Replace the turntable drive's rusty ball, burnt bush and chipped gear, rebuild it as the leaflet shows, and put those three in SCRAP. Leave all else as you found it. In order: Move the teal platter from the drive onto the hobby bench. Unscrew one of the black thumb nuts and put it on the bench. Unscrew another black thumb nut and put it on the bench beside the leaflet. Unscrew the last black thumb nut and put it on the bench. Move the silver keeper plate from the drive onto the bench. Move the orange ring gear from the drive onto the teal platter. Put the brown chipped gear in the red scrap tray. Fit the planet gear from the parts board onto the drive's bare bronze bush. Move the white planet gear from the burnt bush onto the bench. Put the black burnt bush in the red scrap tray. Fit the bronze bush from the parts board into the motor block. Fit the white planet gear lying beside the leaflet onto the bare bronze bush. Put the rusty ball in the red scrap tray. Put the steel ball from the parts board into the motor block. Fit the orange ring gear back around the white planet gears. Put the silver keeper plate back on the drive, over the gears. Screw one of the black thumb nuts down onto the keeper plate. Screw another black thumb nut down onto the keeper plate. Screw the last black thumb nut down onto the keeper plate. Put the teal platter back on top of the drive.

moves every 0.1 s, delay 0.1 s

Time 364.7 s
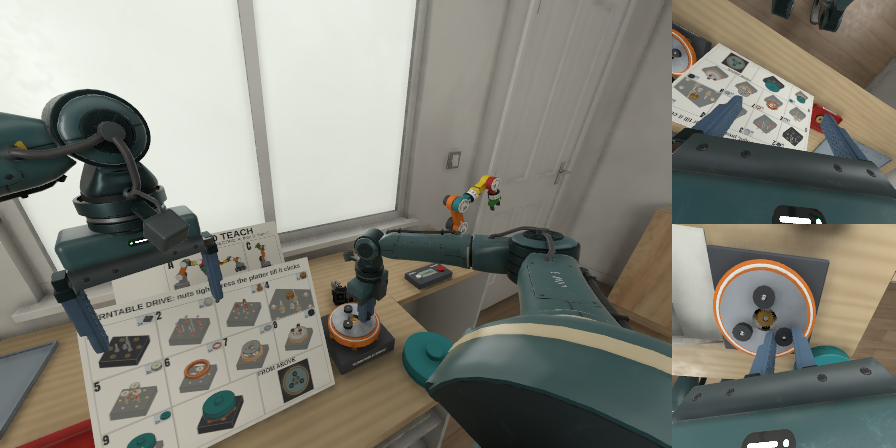C524 R520623375500600500570500572024e581554335 L447559310500600500426500433110e406521249

hold
R500500499500509501500
R500500499500532501500
R500501499500552501500
R500501499499560500500
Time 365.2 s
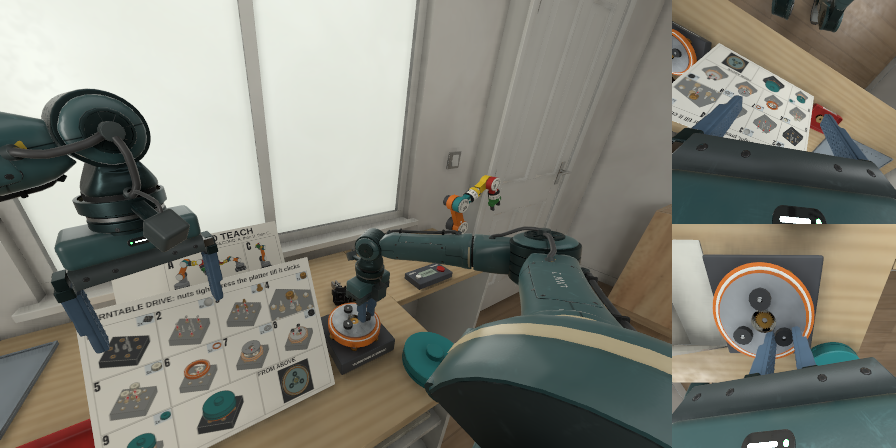C524 R520623375500600501587500549024e582554334 L447559310500600500426500433110e406521249

R500501499499562501500
R500501499499562501500
R500501499499562501500
R500501499499563501500
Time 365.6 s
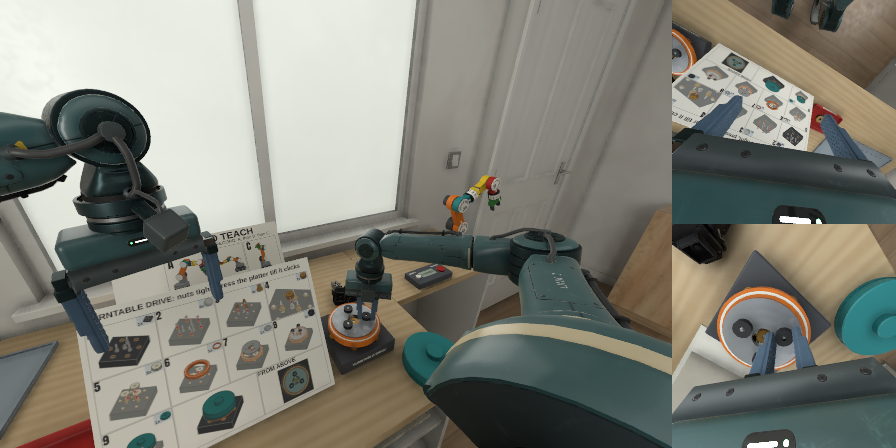C524 R520623375500600501597501474024e582554334 L447559310500600500426500433110e406521249

R499501500500563501500e499498501
R499501500500563500500
R499501500500562501500
R499501500500562501500
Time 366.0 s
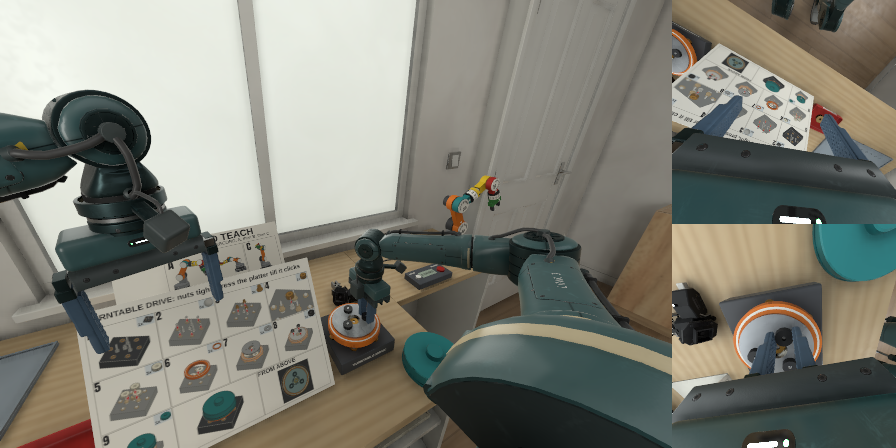C524 R520624375500600501529501404024e582554334 L447560310500600500426500433110e406521249

R499501500499562501500
R499501500500563501500
R499501500500563501500
R499501500500562501500
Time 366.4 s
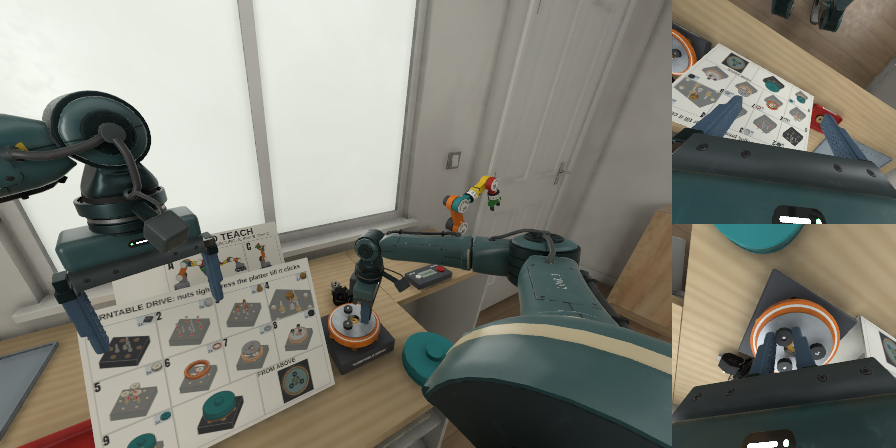C524 R520624375500600501454501411024e582555334 L447560310500600500426500433110e406521249

R499501500500562501500e499499501
R499501500500562501500
R500501500500563501500
R500501500500563501500
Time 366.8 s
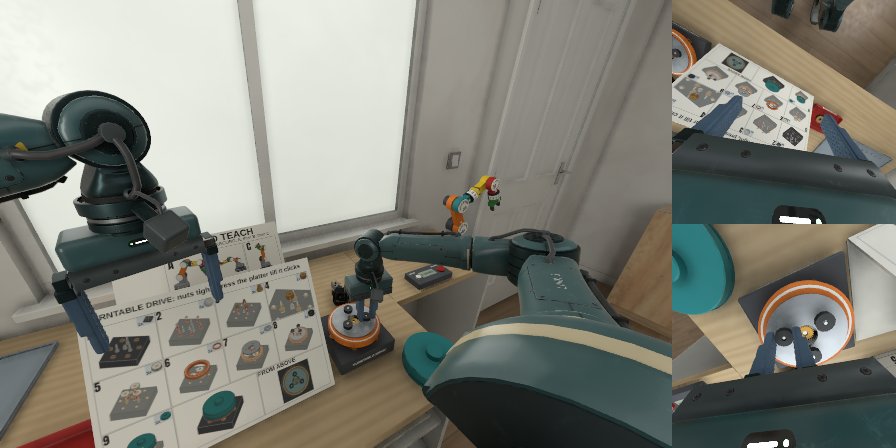C524 R520624375500600501400500492024e582555334 L447560310500600500426500433110e406521249

R500501500500562501500
R500501500500562501500
R500501500500562501500e501497500
R500501500500563501500
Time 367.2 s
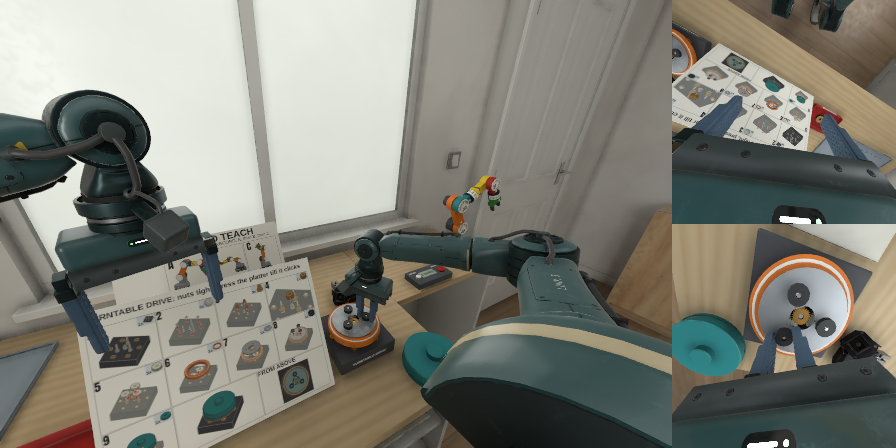C524 R520624375500600500431500572024e581555334 L447560310500600500426500433110e406521249

R500501500500563501500
R500500500500563501500
R500500500500553501500
R500500500500530501500
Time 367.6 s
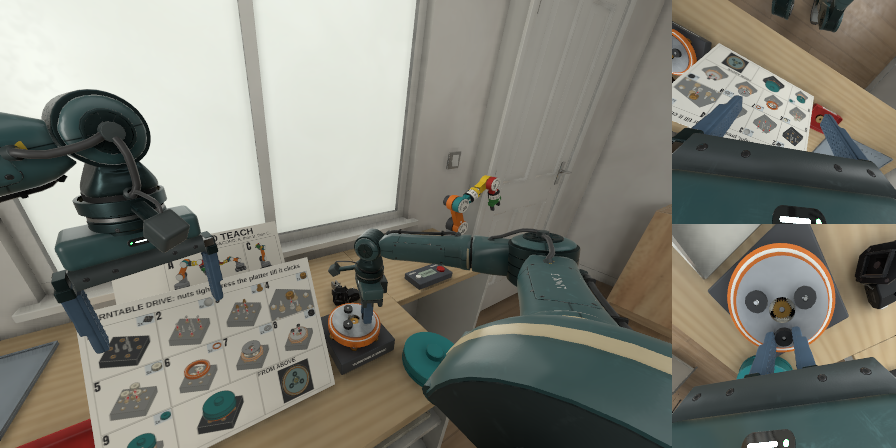C524 R520624375500600500513500599024e582555334 L447560310500600500426500433110e406521249

hold
hold
R500501500500475500512
R500502500500450500500
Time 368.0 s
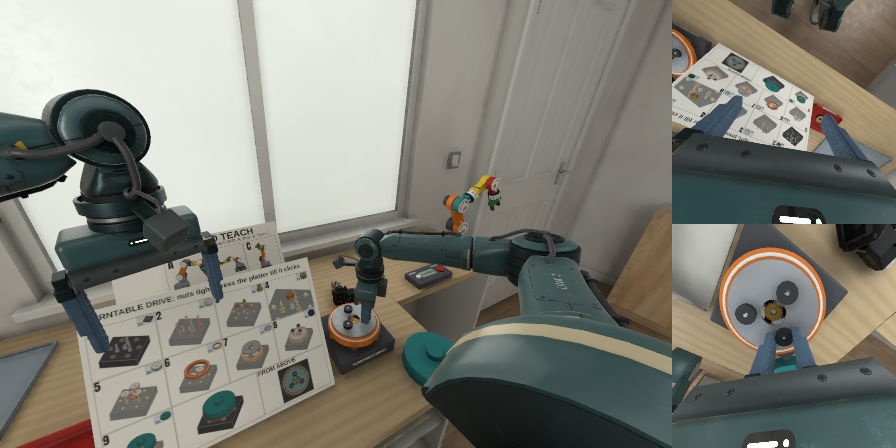C524 R520624375499600500528500596024e582555334 L447559310500600500426500433110e406521249

R500502500501438500500
R500501500501438500500
R500500500501438499500
R500500500500437499500e499498501
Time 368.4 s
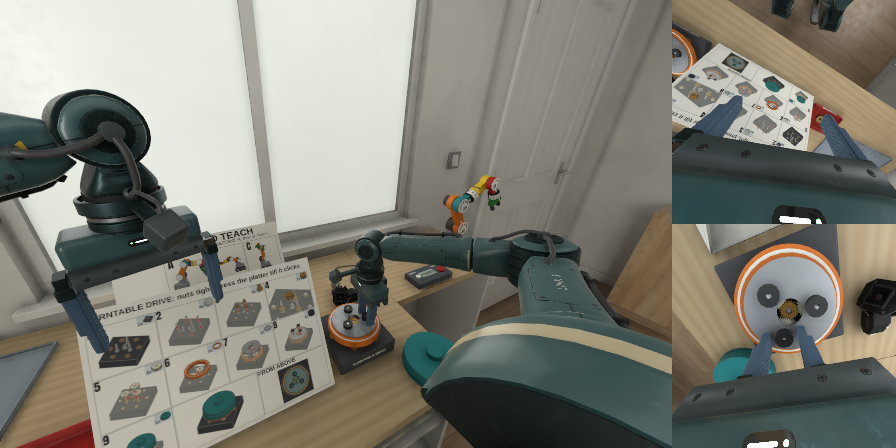C524 R520624375499600500453499588036e582555334 L447560310500600500426500433110e406521249

R500500500500437500500
R500500501500438500500
R500500500500438499500
R500500500500437499500
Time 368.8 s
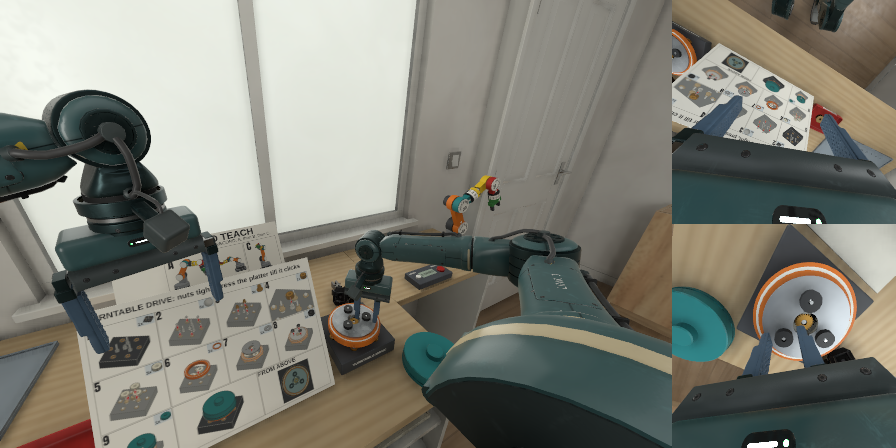C524 R520624375499600500400499507036e581555334 L447560310500600500426500433110e406521249

R500500500500437500500
R500500500500437500500
R500500500501438500500e500495501
R500500500501438500500
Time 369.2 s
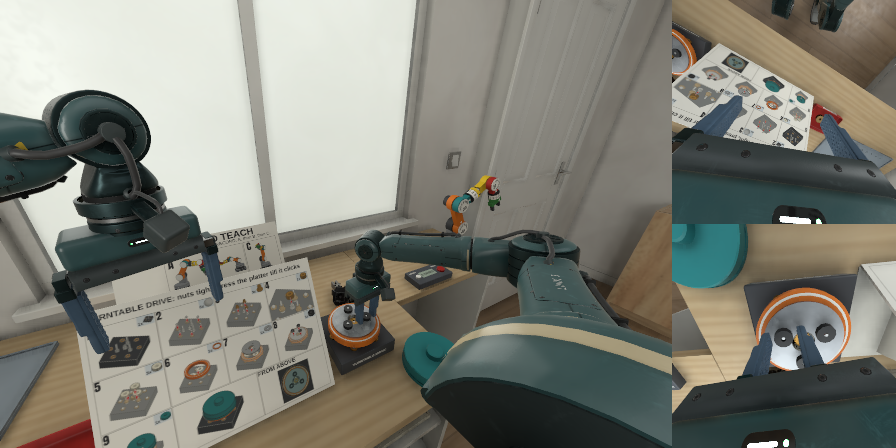C524 R520624375499600500425500434036e582555334 L447560310500600500426500433110e406521249

R500499500500437500500
R500500500500437499500
R500500500501438499500
R500500500501438499500
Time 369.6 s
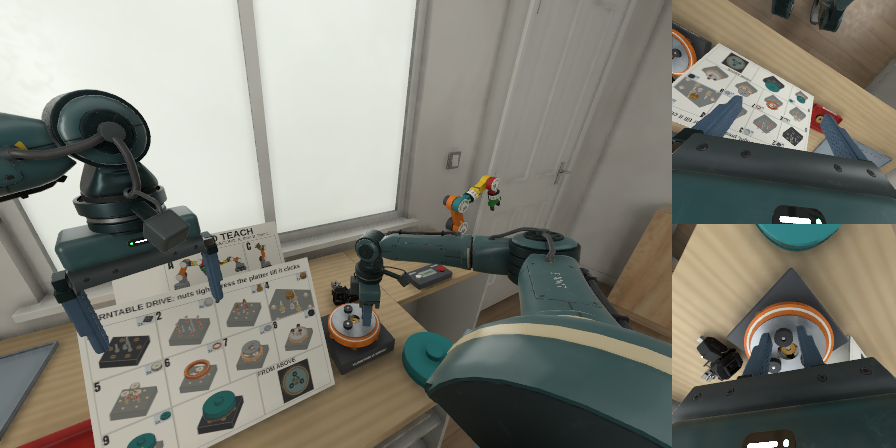C524 R520624375499600500515501401036e582554334 L447560310500600500426500433110e406521249

R500500500500437500500
R500501500500437500500
R500501500500437499500
R500500500500437499500
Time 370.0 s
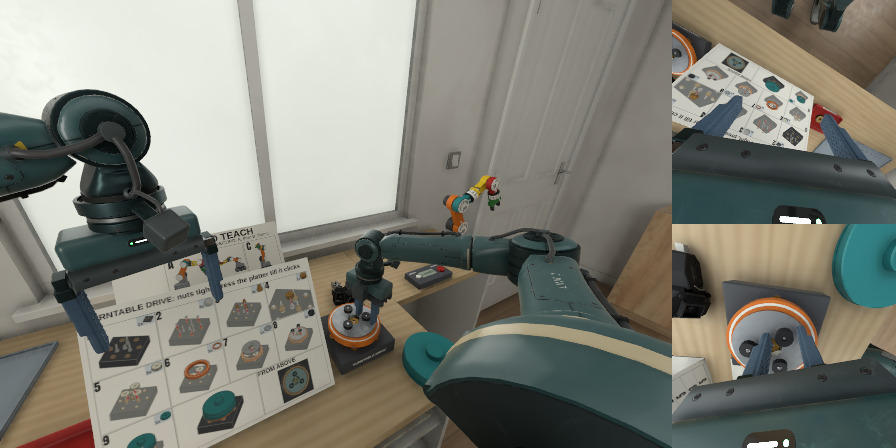C524 R520625375499600500587501450036e582555334 L447560310500600500426500433110e406521249

R500500500500437500500
R500500500500442500484
R500500500501463500500
R500500500501485500500
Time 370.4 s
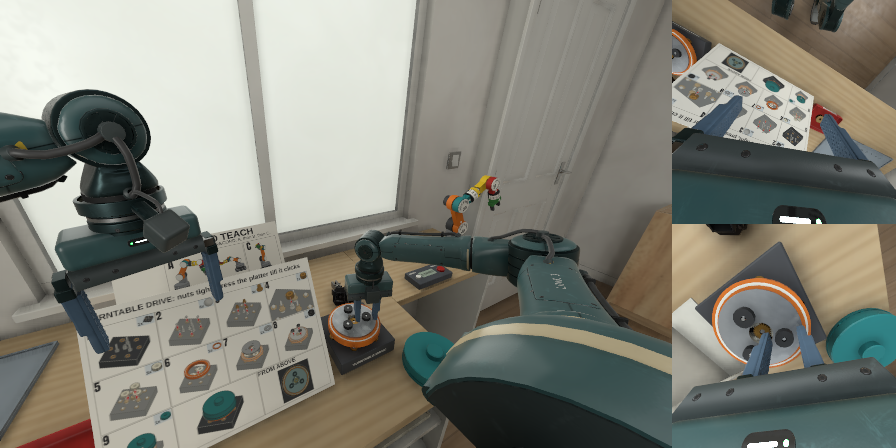C524 R520624375500600500595500532029e581555334 L447560310500600500426500433110e406521249

hold
R500500500500504500500
R500500500499525500495e500495501
R500500500499548500500
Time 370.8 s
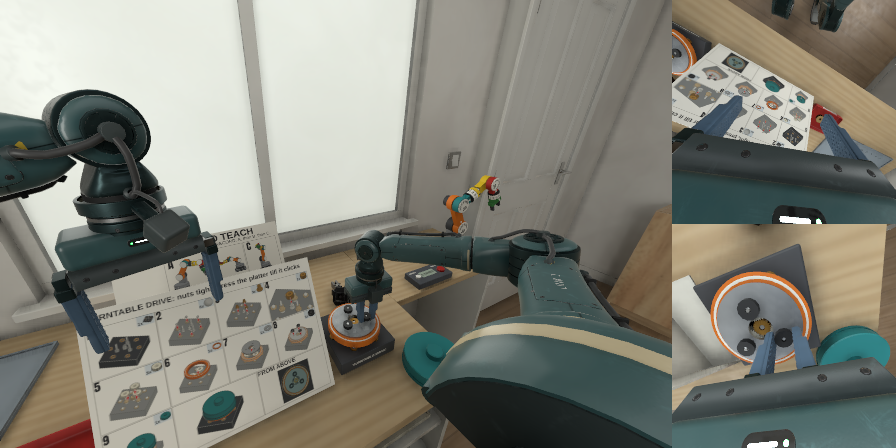C524 R520624375500600501595500532024e582554334 L447560310500600500426500433110e406521249

R500500500500560501500
R500500500500562501500
R500500500500563501500
R500500500500563501500
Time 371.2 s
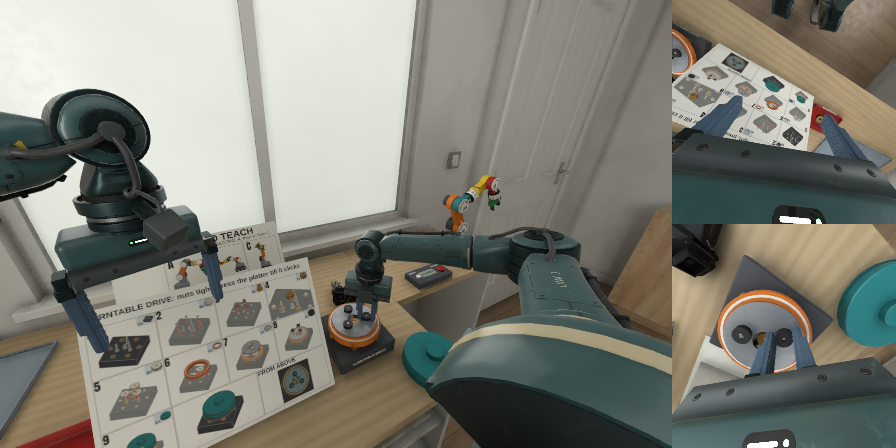C524 R520624375500600501592501461024e582554334 L447559310500600500426500433110e406521249

R500500500500563501500
R500500500500563501500
R500500500500563501500
R500500500500562501500
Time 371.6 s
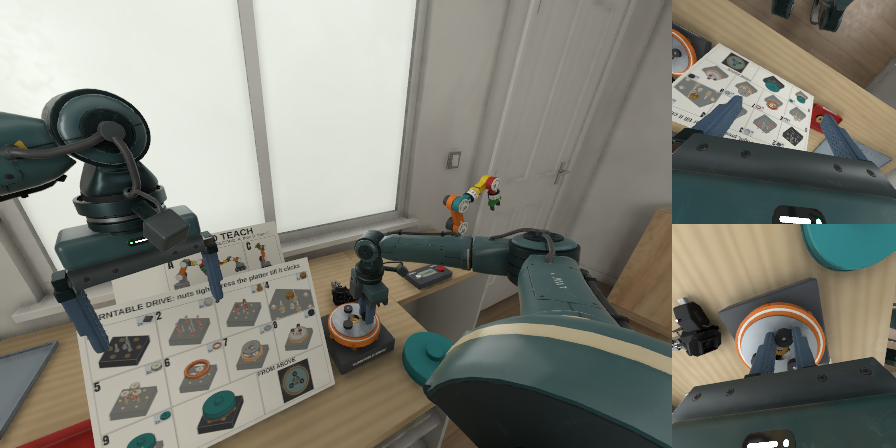C524 R520624375500600501526501404024e582555334 L447559310500600500426500433110e406521249

R500500500500562501500
R500500500500563501500
R500500500500563501500e498497502
R500500500499563501500
